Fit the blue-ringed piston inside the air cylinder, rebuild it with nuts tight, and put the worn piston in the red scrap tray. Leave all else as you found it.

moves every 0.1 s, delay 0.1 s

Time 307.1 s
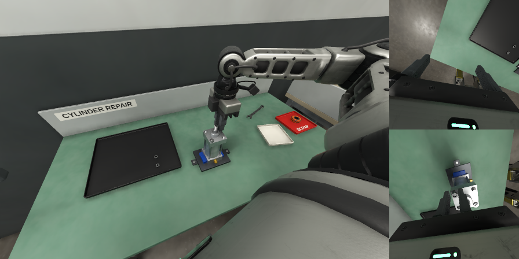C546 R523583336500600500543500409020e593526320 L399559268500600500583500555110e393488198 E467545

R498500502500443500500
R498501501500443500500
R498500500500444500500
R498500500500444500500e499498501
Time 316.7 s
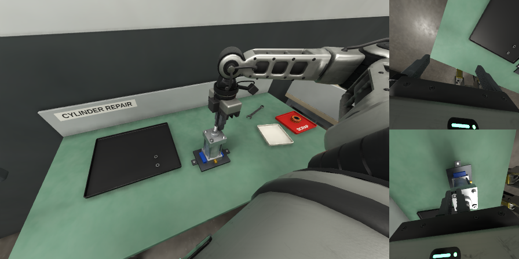C546 R523583335500600500540500408012e593526320 L399559268500600500583500555110e393488198 E467545

R499500500500509501510
R499500501500479501508
R499500502500455500500e498497501
R499500502500445500500
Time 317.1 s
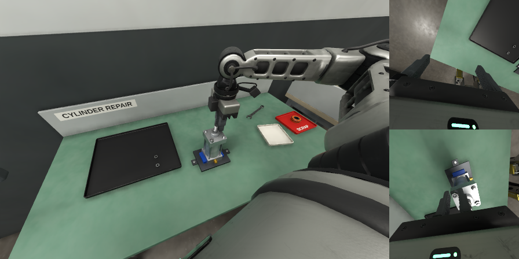C546 R523583335500600500533500406020e593526320 L399559268500600500583500555110e393488198 E467545

R498500502500444500500
R499501501500444500500
R498500501500443500500
R498500501500443500500e499497501
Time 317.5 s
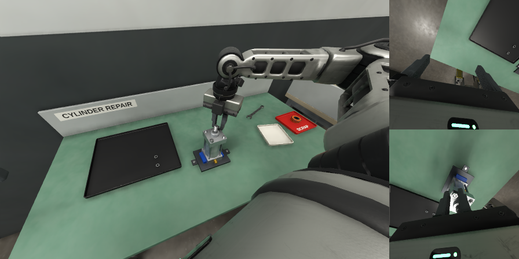C546 R522583336500600500592500461020e593526321 L399559268500600500583500555110e393488198 E467545

R498500500500444500500
R498500500501444500500
R498500499500447500480
R499500499500466500500
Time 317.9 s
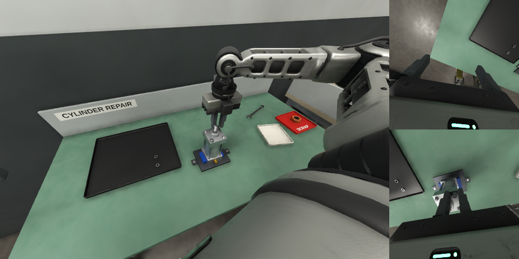C546 R521583336500600500591500542020e592525321 L399559268500600500583500555110e393488198 E467545

R499500500
hold
hold
hold
R501500501500523500500
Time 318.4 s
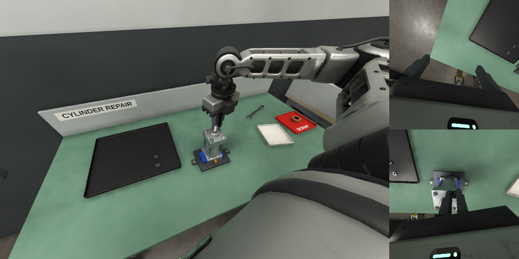C546 R521583336500600500581500559012e591526322 L399559268500600500583500555110e393488198 E467545

R502500501500546500500
R502500501500556500500e503498498
R502500500500557500500
R502500500500556500500
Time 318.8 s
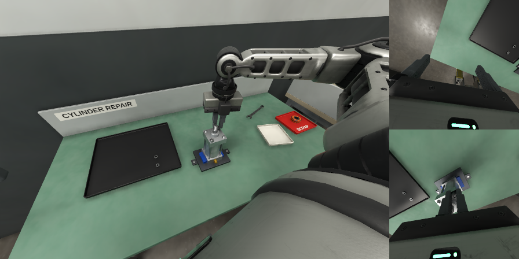C546 R521583336500600500600500498012e592526321 L399559268500600500583500555110e393488198 E467545

R502500499500556500500
R502500499500557500500
R501500498500557500500e503498498
R501500498500556500500
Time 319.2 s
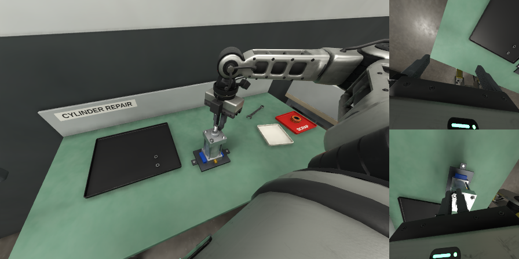C546 R522583336500600500566500424012e593526320 L399559268500600500583500555110e393488198 E467545

R501500498500552500500
R500500499500533500500
R500500500500509500510
R499500501500479500508
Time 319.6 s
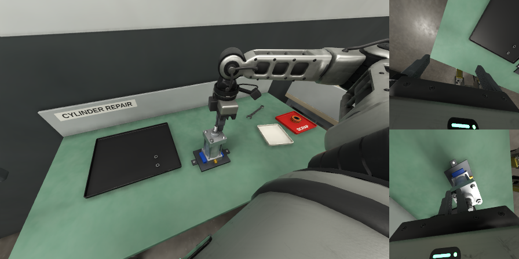C546 R523583335500600500512500401012e593526320 L399559268500600500583500555110e393488198 E467545

R499500502500456500500
R499500502500445500500e498498501
R499500502500444500500
R498500501500444500500
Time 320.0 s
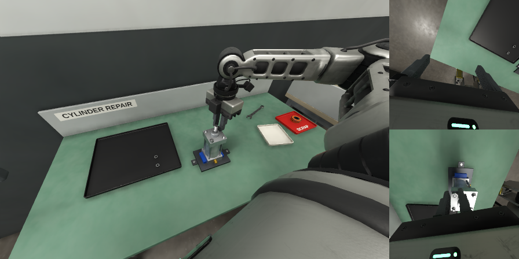C546 R522583336500600500568500427020e593526320 L399559268500600500583500555110e393488198 E467545

R498500501500443500500
R498500501500443500500
R498500500500444500500e498496501
R498500500500444500500
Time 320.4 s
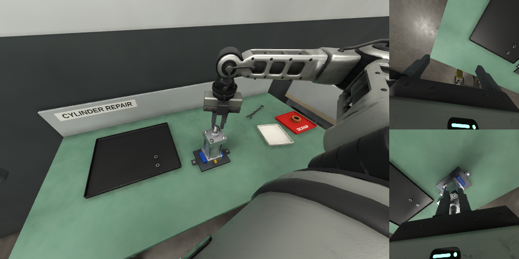C546 R521583336500600500600500502020e592526321 L399559268500600500583500555110e393488198 E467545

R498500499500447500500
R499500499500467500500
R500500500500491500480
R501500501500521500500
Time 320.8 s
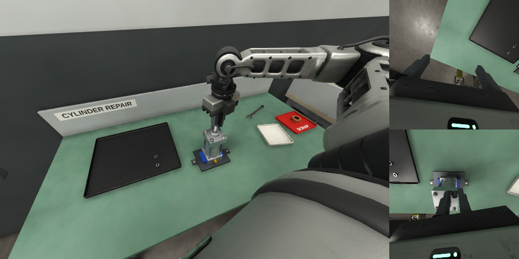C546 R521583336500600500581500558020e591525321 L399559268500600500583500555110e393488198 E467545

R502500501500545500500
R502500501500555500500
R502500500500556500500e500498499
R502500500500556500500
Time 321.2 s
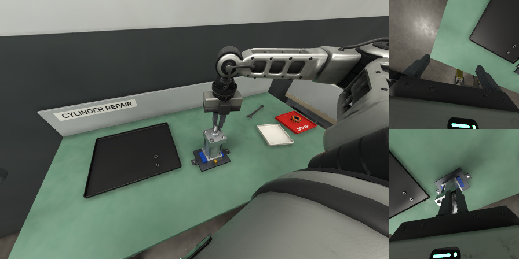C546 R521583336500600500600500499012e592526321 L399559268500600500583500555110e393488198 E467545

R502500499500557500500
R502500499500557500500
R501500498500556500500
R501500498500556500500
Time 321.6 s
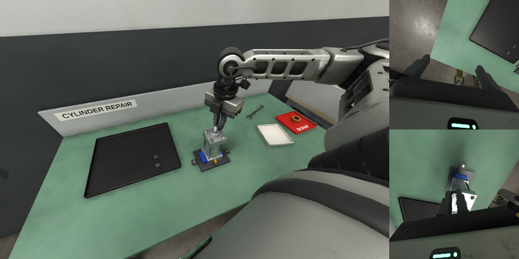C546 R522583336500600500566500425012e593526320 L399559268500600500583500555110e393488198 E467545

R500500498500553500500e501497499
R500500499500533500500
R500500500500508500510
R499500501500479500508
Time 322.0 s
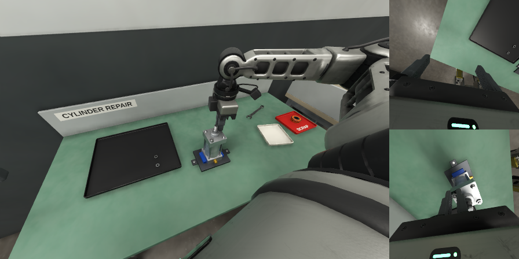C546 R523583335500600500512500401018e593526320 L399559268500600500583500555110e393488198 E467545

R499501502500456500500
R499500502500446500500
R499500502500444500500
R498500501500443500500e499498501
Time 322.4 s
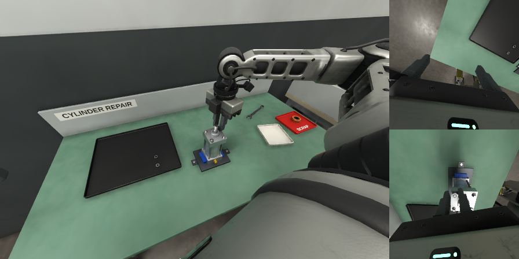C546 R522583336500600500568500427020e593526320 L399559268500600500583500555110e393488198 E467545

R498500501500443500500
R498500501500444500500
R498500500500444500500
R498500500500443500500
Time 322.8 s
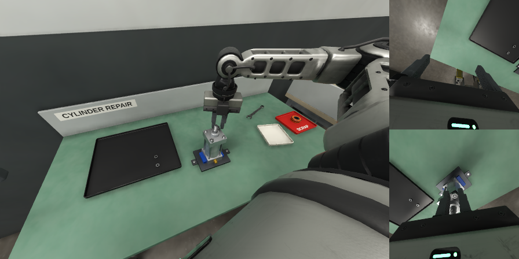C546 R521583336500600500600500502020e592526321 L399559268500600500583500555110e393488198 E467545

R498500499500447500500e499498501
R499500499500467500500
R499500500500492500480
R501500500500521500500
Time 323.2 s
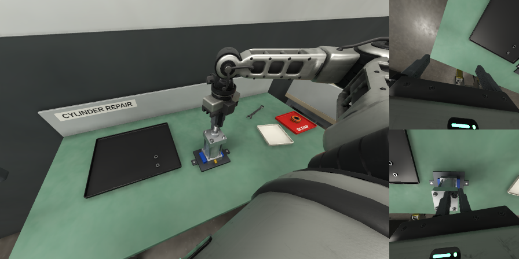C546 R521583336500600500582500558020e592526321 L399559268500600500583500555110e393488198 E467545

R502500501500544500500
R502500500500555500500
R502500500500557500500e502497498
R502500499500556500500
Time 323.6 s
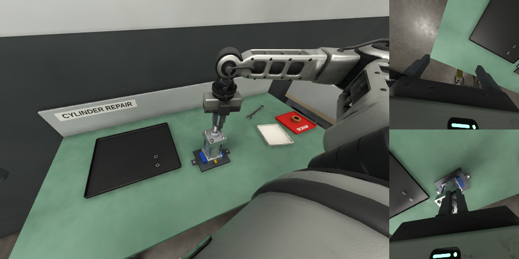C546 R521583336500600500600500498012e592526321 L399559268500600500583500555110e393488198 E467545

R502500499500556500500
R502500499500557500500
R501500498500557500500
R501500498500556500500
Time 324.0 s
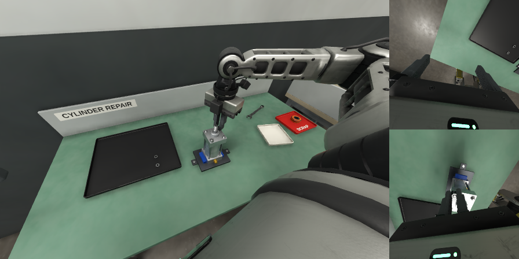C546 R522583336500600500573500432012e593526320 L399559268500600500583500555110e393488198 E467545

R500500498500552500510
R500500499500533500508
R500500500500513500500
hold
